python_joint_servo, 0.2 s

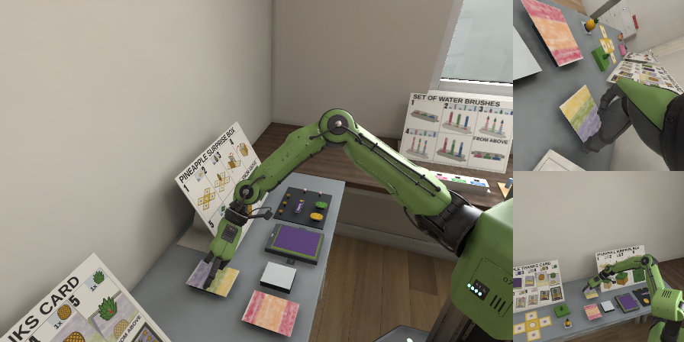R joints -35 131 88 21 75, 591 -425 59, 36 -30 -88, 60 80 -2, 63, tips 15 -4 124, 20 32 83, 10 116 124, -9 30 78. Torso joints 417. Camera 745 150 728, -38 -76 -53, -89 45 -2
arm.servo_j([-0.619, 2.282, 1.533, 0.364, 1.303])
arm.gripper.move(0.063)
arm.move_thumb(0.015, -0.004, 0.124)
arm.move_index(0.020, 0.032, 0.083)
arm.move_middle(0.010, 0.116, 0.124)
arm.move_ring(-0.009, 0.030, 0.078)
torso.move(0.417)

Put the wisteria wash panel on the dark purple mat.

arm.servo_j([-0.623, 2.280, 1.533, 0.359, 1.301])
arm.move_index(0.020, 0.032, 0.084)
arm.move_middle(0.010, 0.116, 0.123)
torso.move(0.414)
